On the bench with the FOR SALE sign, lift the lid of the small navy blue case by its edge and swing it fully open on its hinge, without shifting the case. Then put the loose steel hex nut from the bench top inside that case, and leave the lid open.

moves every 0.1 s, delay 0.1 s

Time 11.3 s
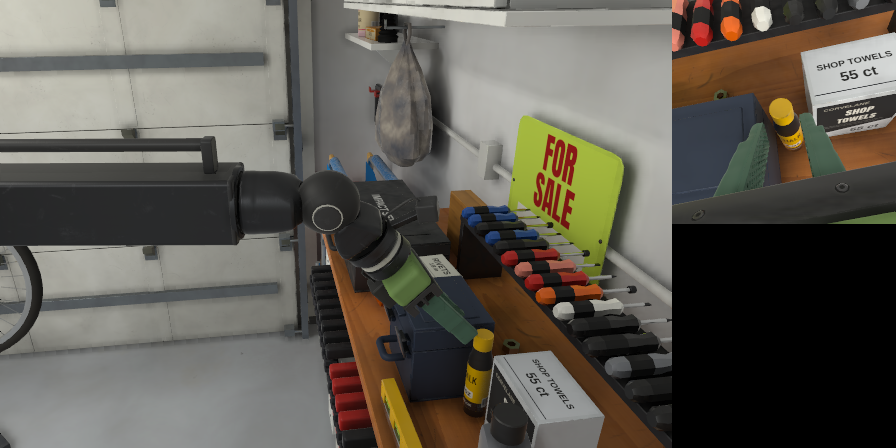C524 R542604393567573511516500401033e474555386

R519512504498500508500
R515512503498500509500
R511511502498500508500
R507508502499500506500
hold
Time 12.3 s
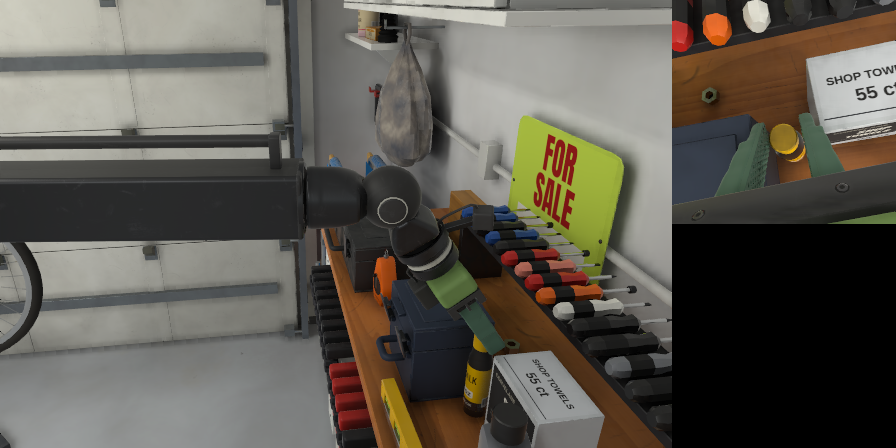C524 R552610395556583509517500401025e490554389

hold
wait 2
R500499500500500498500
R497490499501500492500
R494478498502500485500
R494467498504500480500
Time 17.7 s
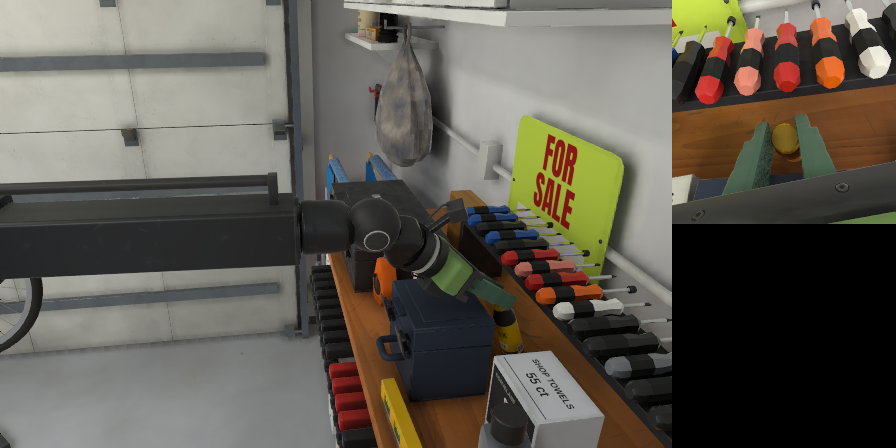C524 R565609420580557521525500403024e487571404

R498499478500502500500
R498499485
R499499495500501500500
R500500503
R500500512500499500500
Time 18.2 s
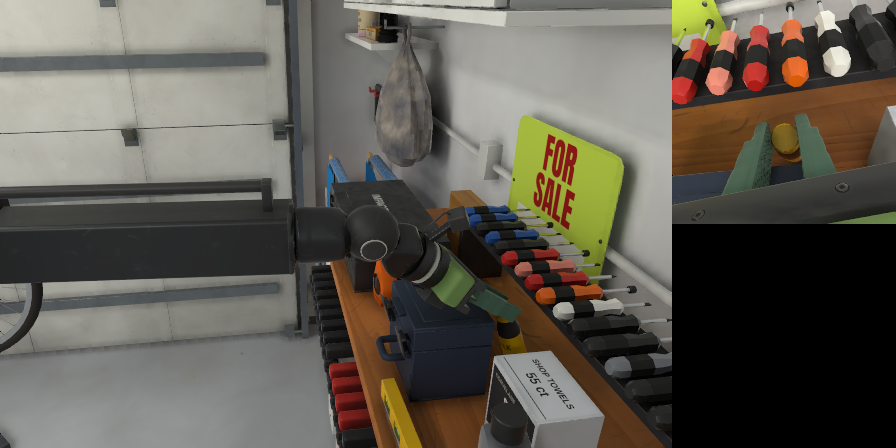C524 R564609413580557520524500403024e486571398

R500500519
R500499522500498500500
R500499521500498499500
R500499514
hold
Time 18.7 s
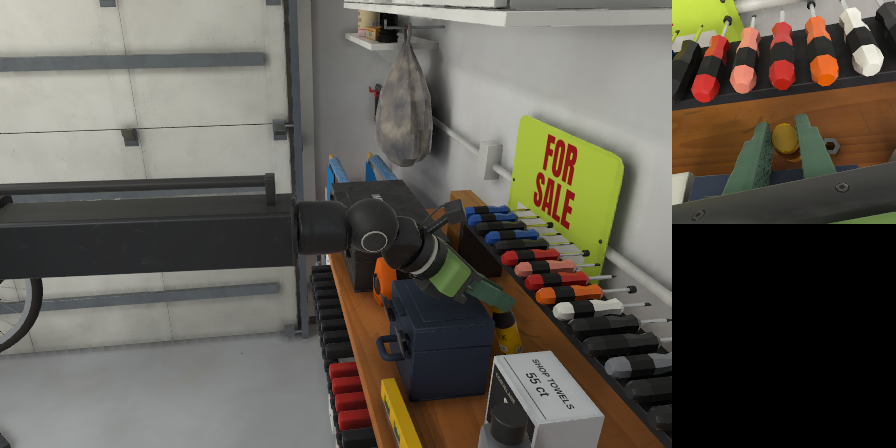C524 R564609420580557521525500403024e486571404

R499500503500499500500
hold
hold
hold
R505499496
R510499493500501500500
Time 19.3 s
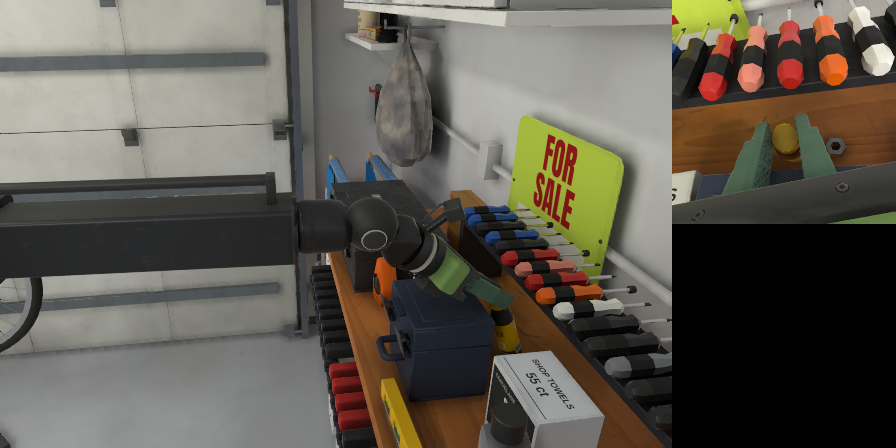C524 R564609421579557522526500404024e486571405

R515499490
R516499489500502500500
R513499488
R509499487500502499500
R505499487
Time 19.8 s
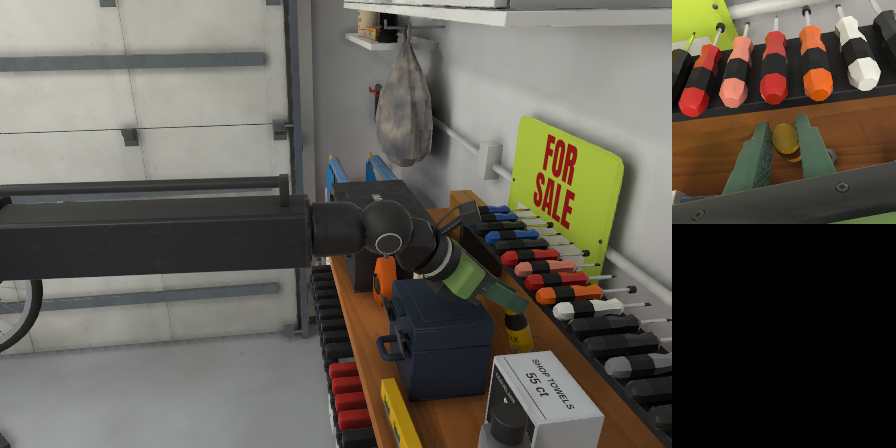C524 R569609417580557520525500403024e491571402

R502499487500502500500
R498500484500502500500
R494500481500502500500
R491500478500502500500
R489499476500502500500
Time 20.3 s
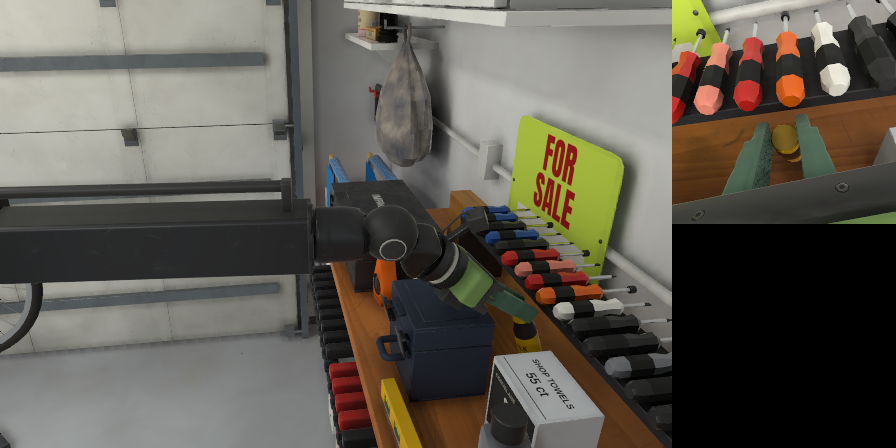C524 R570609411580557518522500403024e491571398

R489499476500503500500
R490500478
R492500482500502500500
R496500487
R502500497
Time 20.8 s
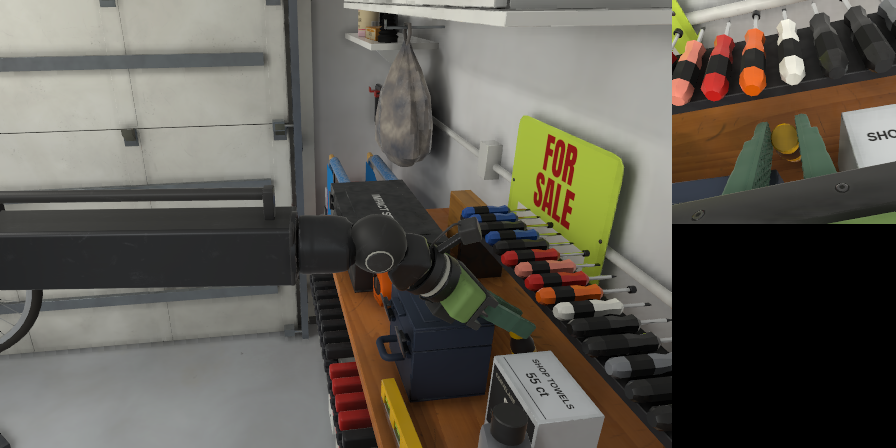C524 R566609403581557516519500402024e487571391

R508500505
R513499508
R516499504
R515499497
R511499491
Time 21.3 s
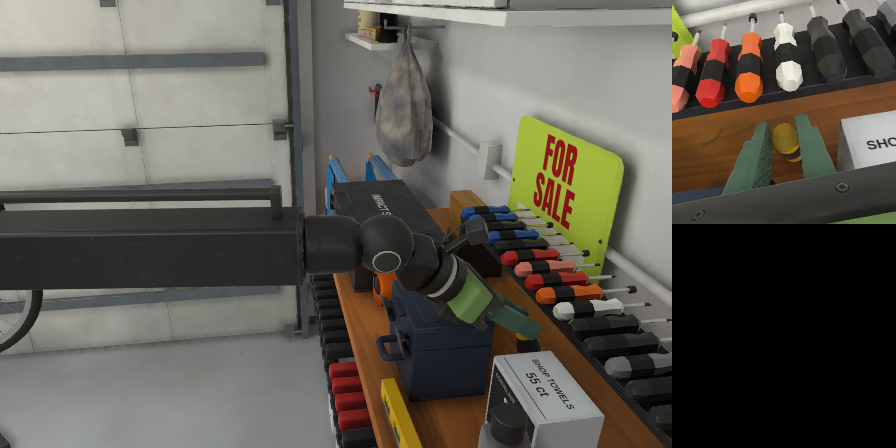C524 R568609402581557515519500402024e490571391

R504499490
R496499491500501499500
R488499493
R481500493
R476500492500501500500
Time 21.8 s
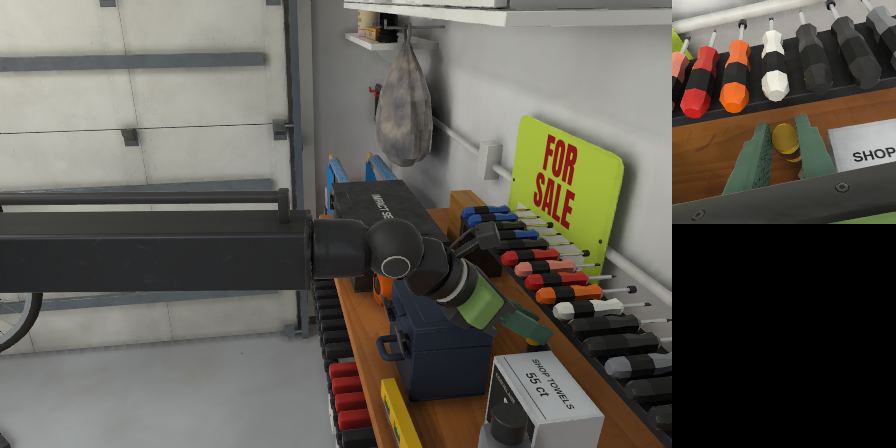C524 R570609399581557515518500402024e491571389

R474500491
R473500491
R473500492500501501500
R473500492500501500500
R473500493
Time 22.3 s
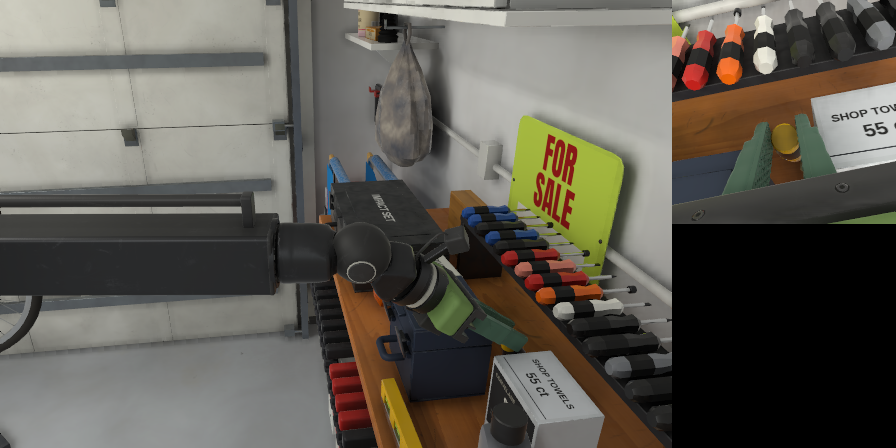C524 R560609395581557514517500401024e480571386

R474500493
R475500494500501500500
R476500495
R477500496
R476500494
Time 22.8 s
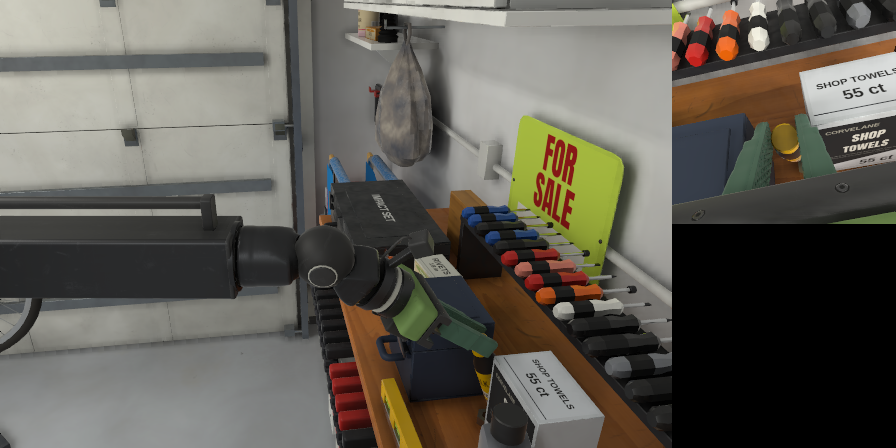C524 R549609392581556513516500401024e469571384

R475500491500501500500
R476500489
R477500489500501500500
R479500490500501500500
R481500492
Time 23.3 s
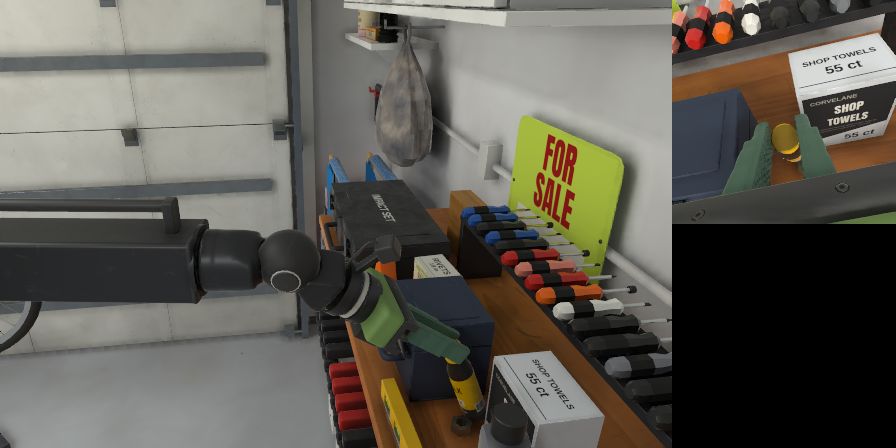C524 R539609389582557512515500401024e460571382

hold
R496500499
R506500505
R512500511500499500500
R515499515
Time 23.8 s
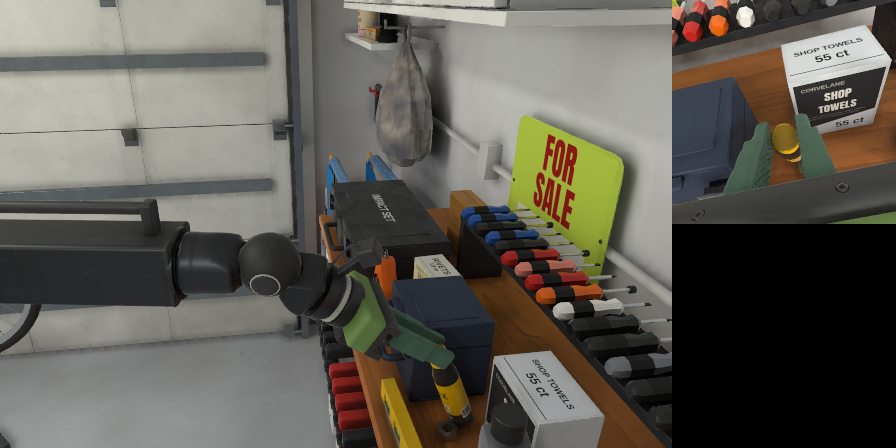C524 R535609387582557512514500401024e455571381

R514499516500498500500
R510499511
hold
hold
R500499501
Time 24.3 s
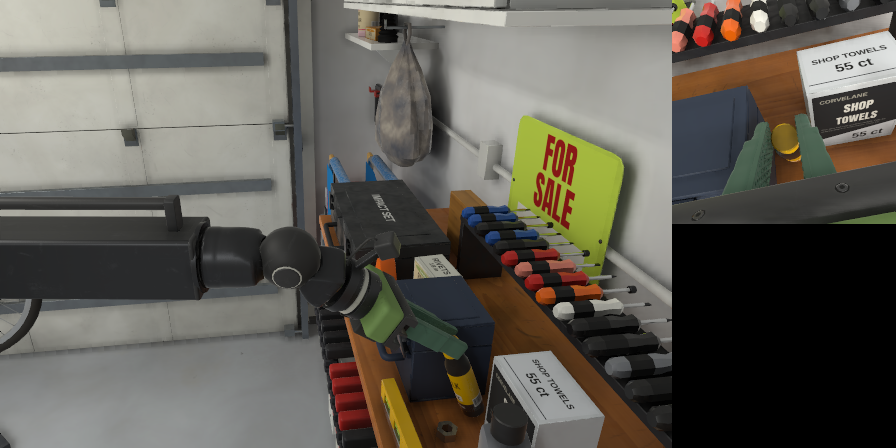C524 R540609392581557513516500401024e461571384

hold
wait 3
R500494500e500495501
R500486500e500487501
R500476500e499478501
R500469500e498473500
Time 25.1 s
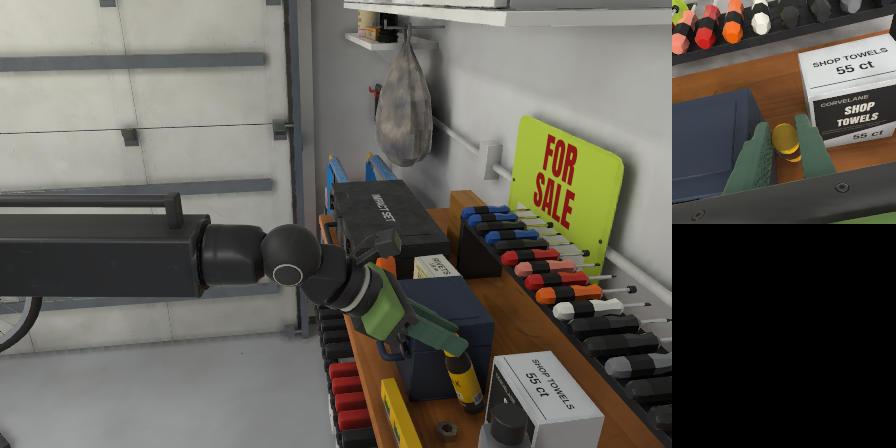C524 R540608392581557513516500401024e461569384

R500465500e497471500
R500466500e497471500
R499470501e500471501
R499479501e501477501
hold
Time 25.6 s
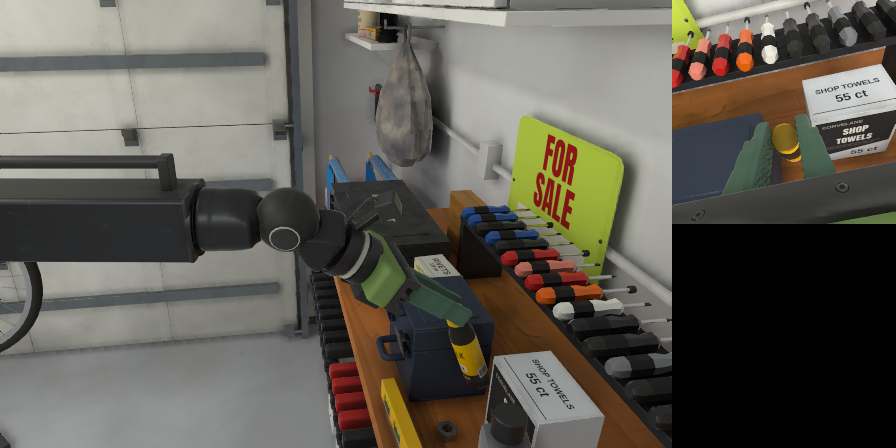C524 R540595392582556513516500401024e460557384

R500496500
hold
hold
R505508502499500504500
R510517503498500509500
R515523504498500512500
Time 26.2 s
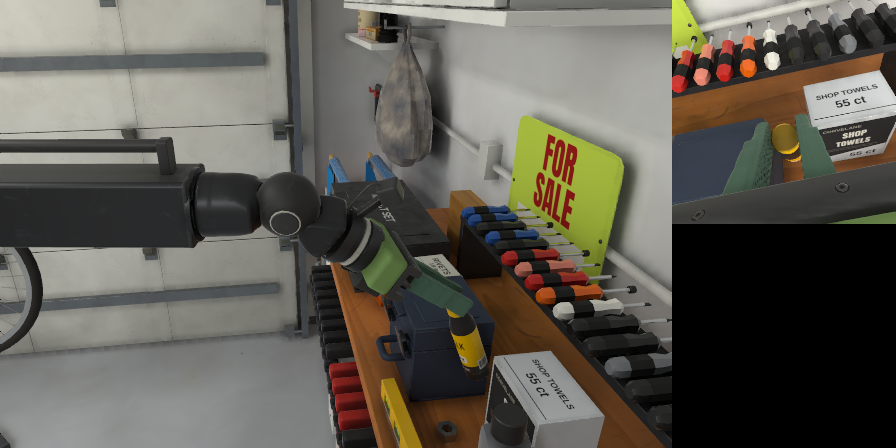C524 R540592392581557513516500401024e461554384

R516524504498500513500
R515523504498500513500
R514521504497500513500
R513520504498500512500
R512518503498500511500
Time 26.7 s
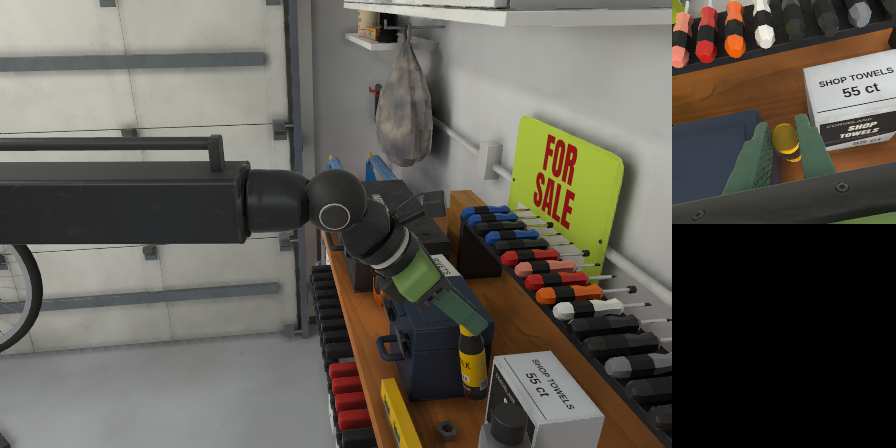C524 R547602394569572511516500401024e475554387

R510515502498500510500
R509513502498500509500
R508511502499500508500
R507509502499500507500
R505506501
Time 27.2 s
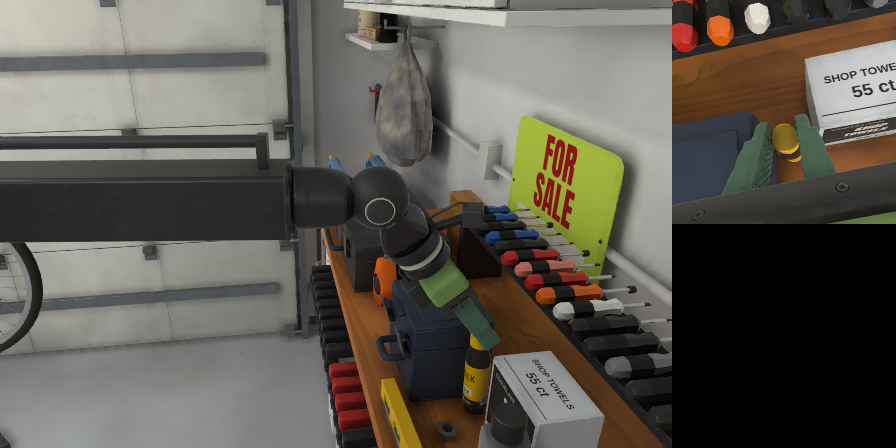C524 R551609395558581509516500401024e487554389

hold
hold
hold
R501500500
hold
hold
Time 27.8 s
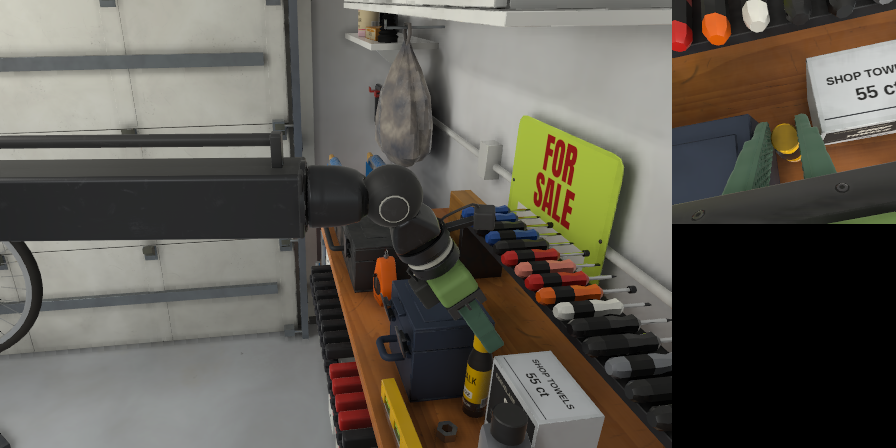C524 R552610395555583509516500401024e491554389

hold
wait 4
R500500500500500500510
R500500500500500500509
hold
hold
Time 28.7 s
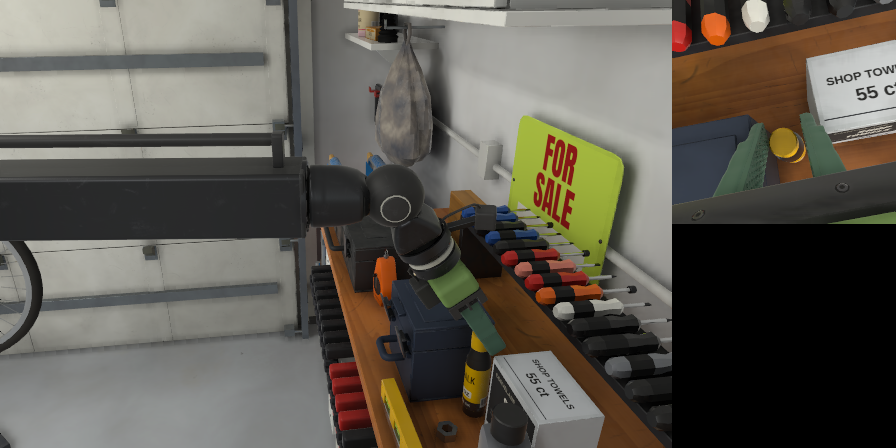C524 R552610395555583509516500401033e491554389

hold
hold
R498498500500500499500
R489491499501500494500
R479484497502500489500
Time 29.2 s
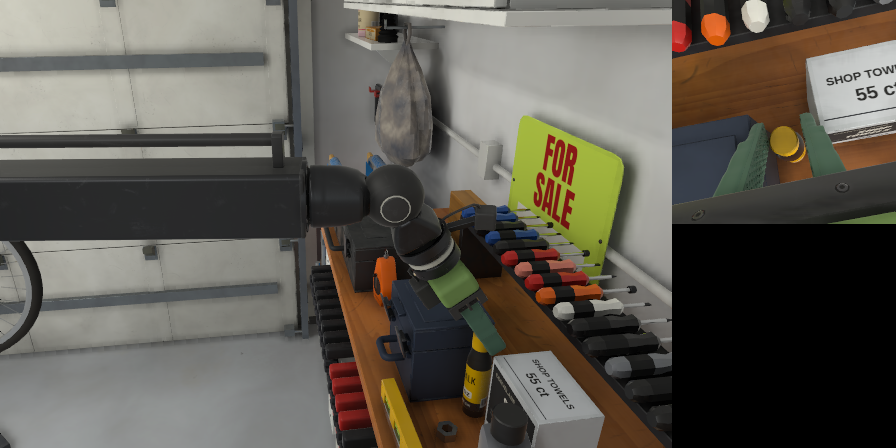C524 R552610395555583509516500401033e491554389

R469481497502500487500
R463483497502500489500
R458488499501501492500
R454493500
R450496502
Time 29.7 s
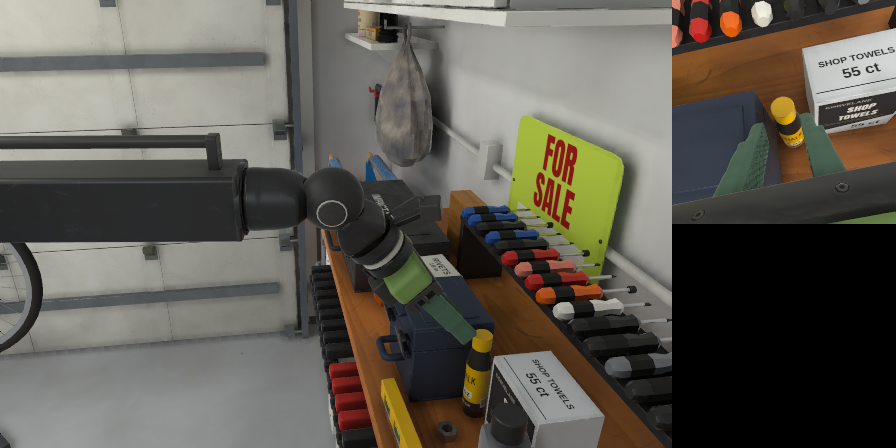C524 R540604394566574511516500401033e471554387

R448499506
R450503517497499502500
R455508528495496504500
R465512538492494507500
R475514539492493508500
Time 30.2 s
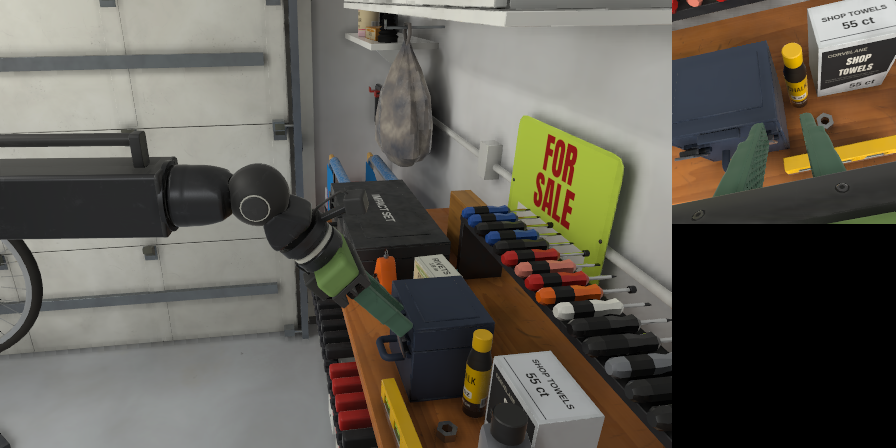C524 R522603397567573510516499401033e450554392

R487511530494495507500
R494506516497497504500
hold
hold
hold
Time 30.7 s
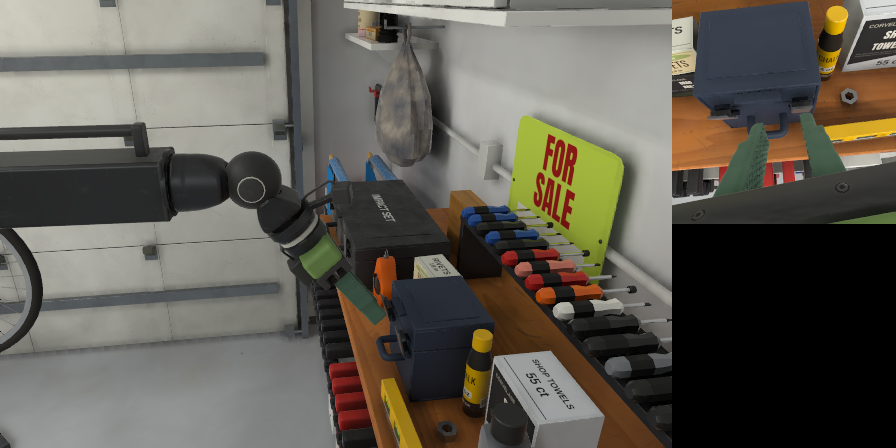C524 R513607409560579508523492403033e448554402

hold
R500502501500500501473
R502510505498499507500
R504519509497498514500
R505525512496497520500
R505525513496498522500
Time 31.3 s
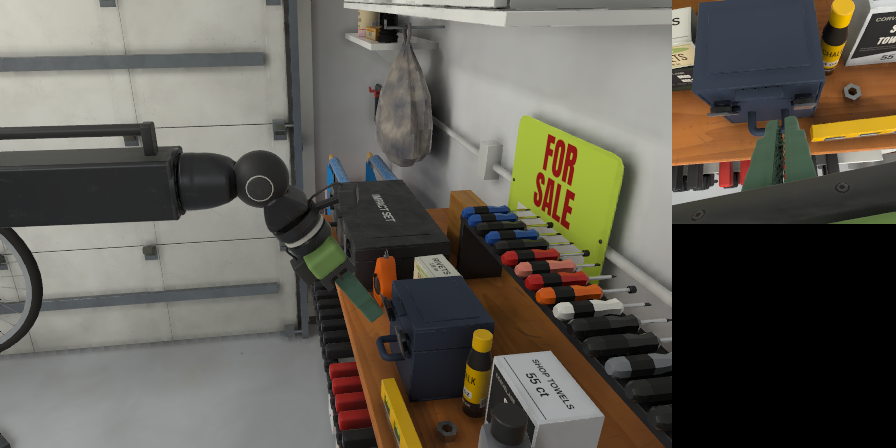C524 R514610410555583507525492403003e452554403

R504522511496498523500
R504519510496498523500
R505516508496499523500
R507512507496499523500
R511508505497499518500
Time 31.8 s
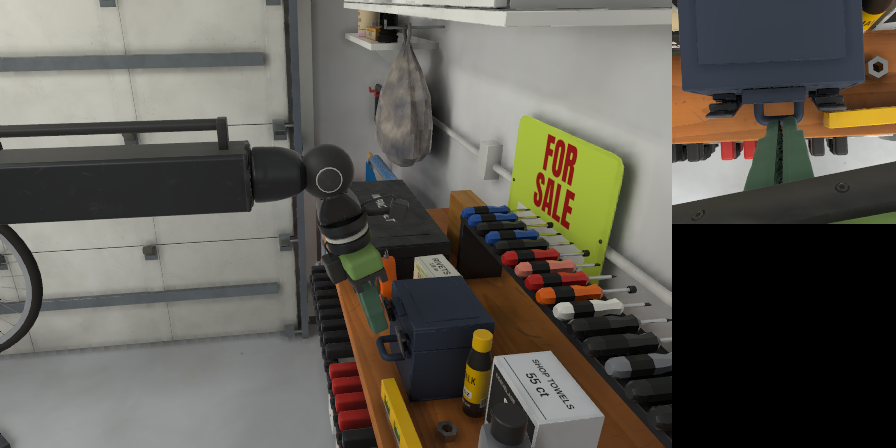C524 R516618414529596504529495405003e474554409

R514504504498499512500
R512500503500500500500
R507496502502500489500
R503491501503500481500
R501487501503500478500
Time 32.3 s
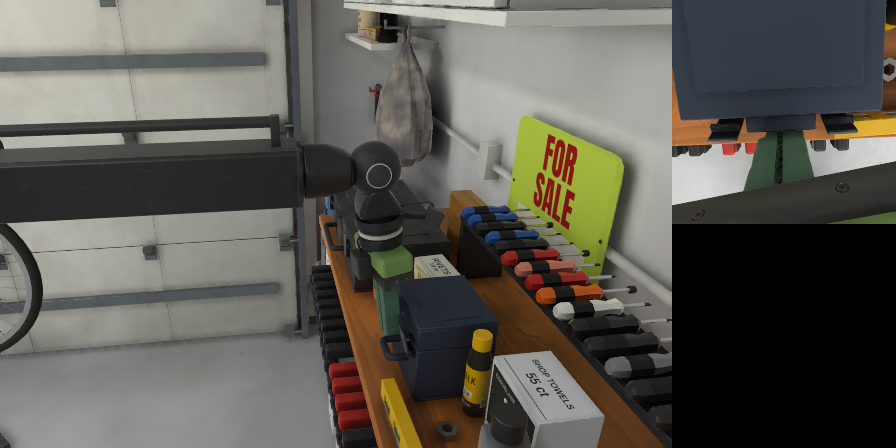C524 R520620416514599502531497405003e486554412

R502483501503500477500
R503480501503500477500
R505477501503500476500
R507473501503500477500
R512470501504501477500
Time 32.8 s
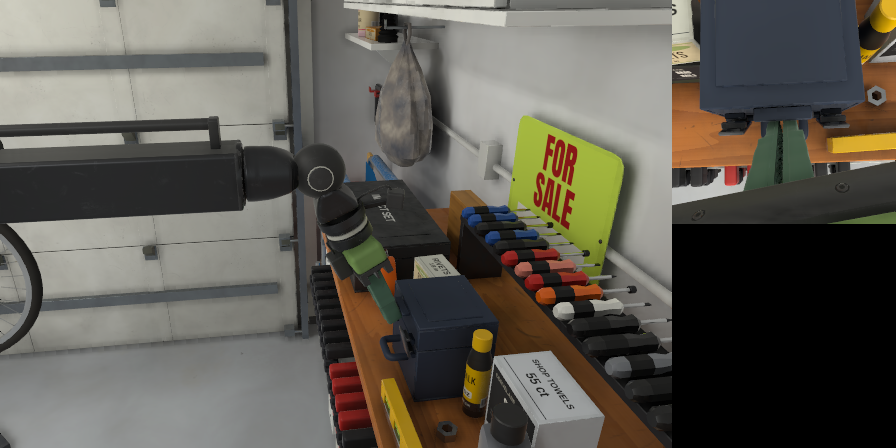C524 R521614416544589506529492405003e467554410

R517467502504501477500
R524465503504500476500
R529463504503500477500
R534462505503500478500
R538462506503500479500
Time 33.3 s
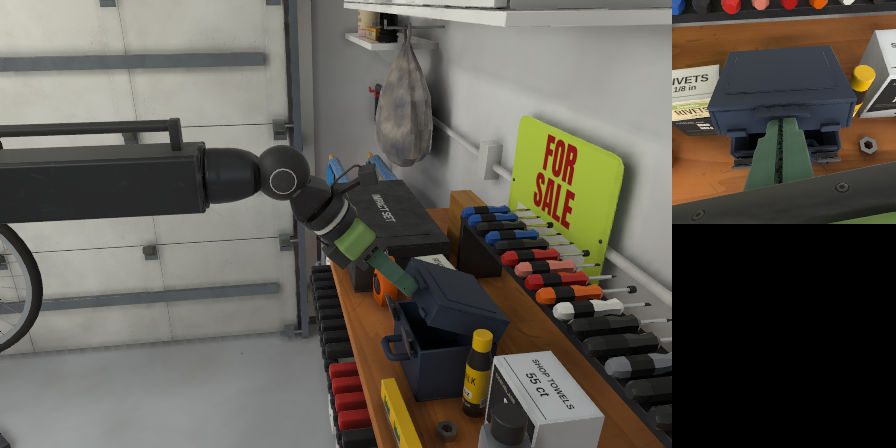C524 R528602417568572509525488404003e457554408

R540464506502500481500
R542468506502500484500
R544475506502500487500
R546481506502500491500
R547489506
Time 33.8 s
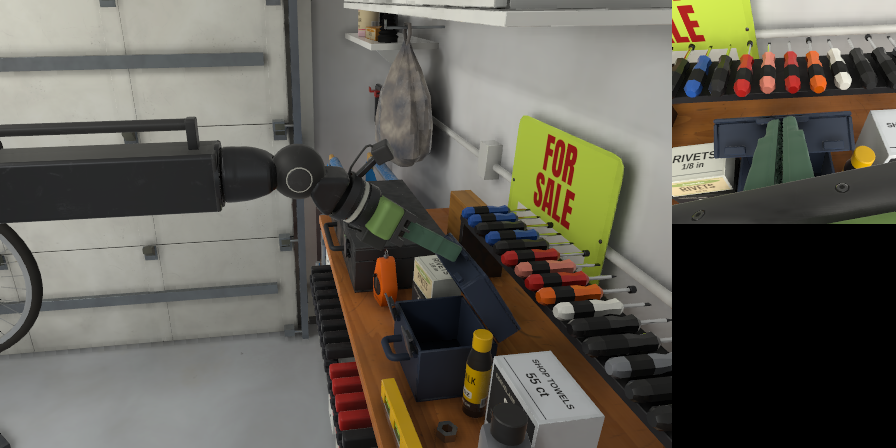C524 R545588419586550511522485404003e463554409

R545495506
R540500506500500500500
R534503505499500501500
R526505504499500502500
R519505503499500502500
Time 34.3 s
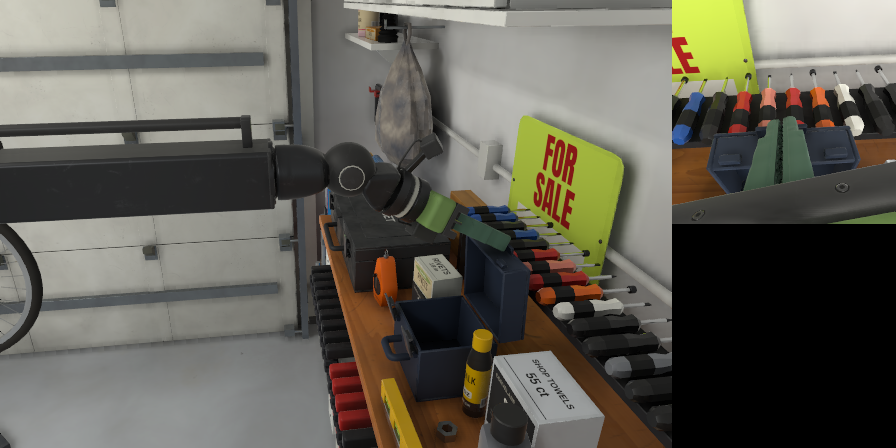C524 R563586422587547512521485403003e480554411

R511504502
hold
hold
hold
hold
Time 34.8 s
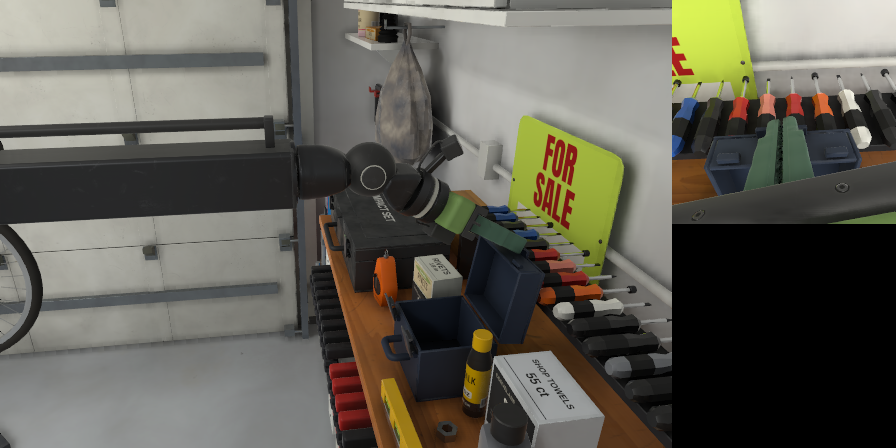C524 R568587422586549511521485404003e486554412

R502498500
R504497501500500499500
R506498501
R505500501500500500500
hold
hold
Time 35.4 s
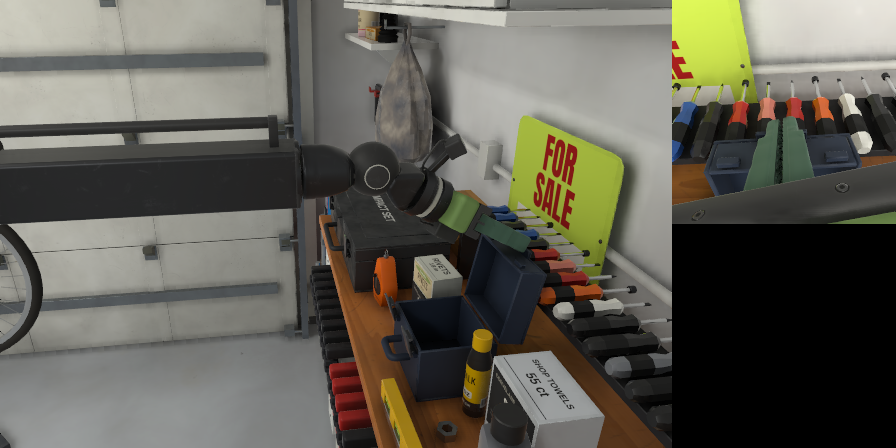C524 R570587423587548511521484404003e487554412

hold
R499493500501500497500
R497486500501500494500
R492483499501500493500
R486484498501500493500
R480488498501500495500
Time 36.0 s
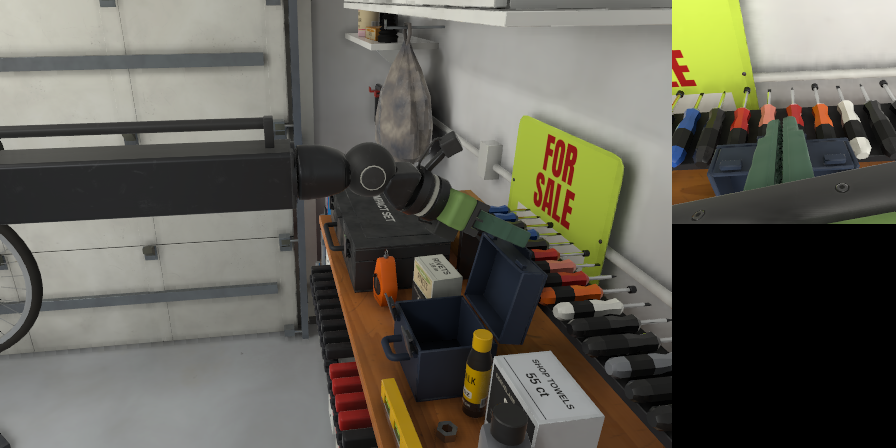C524 R569584422589544512520484403003e485554412

R474492497501501496500
R467496496
R461500495500500500500
R456510493499500505500
R454522492499500510500
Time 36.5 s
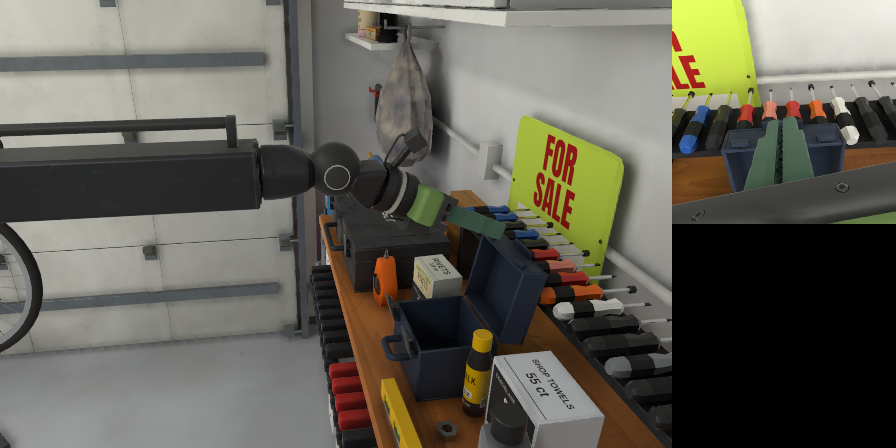C524 R558581421591540512519484403003e472554410

R460534492498500516500
R468541493498500520500
R476545494497500523500
R480545495497500524500
R483543495497500524500
